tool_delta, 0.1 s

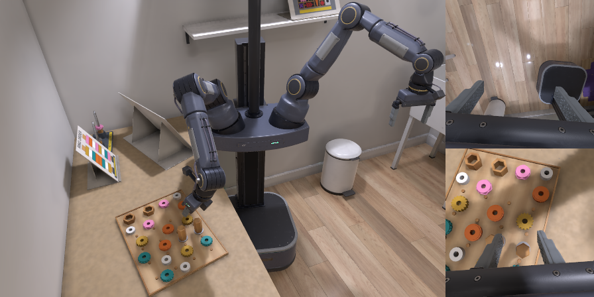R -153 810 800, -39 86 32, 62 -1 78, 53. L 645 610 1001, 0 100 0, -100 0 -8, 110. Base. Camera 1730, -3 57 82, 100 5 0

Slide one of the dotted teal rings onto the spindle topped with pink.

R447491496501500499500 L500500500 B500500500
